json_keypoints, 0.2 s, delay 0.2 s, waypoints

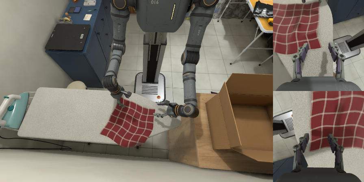R 484 -201 940, 10 27 -96, 95 -32 1, 62. L 526 24 935, -22 -69 -68, -95 30 0, 66. Camera 794 -70 1763, -43 -6 -90, -7 100 -3
{"right": {"points": [471.8, -232.9, 1055.2, 444.8, -187.6, 939.8, 522.5, -214.3, 940.4]}, "left": {"points": [552.5, 107.8, 1017.2, 485.1, 37.3, 935.0, 567.3, 11.5, 935.0]}}

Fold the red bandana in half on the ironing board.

{"right": {"points": [421.1, -290.5, 1041.8, 391.8, -242.3, 927.5, 473.4, -270.3, 927.2]}, "left": {"points": [553.1, 100.9, 1011.9, 484.8, 31.3, 929.8, 566.7, 4.5, 929.5]}}
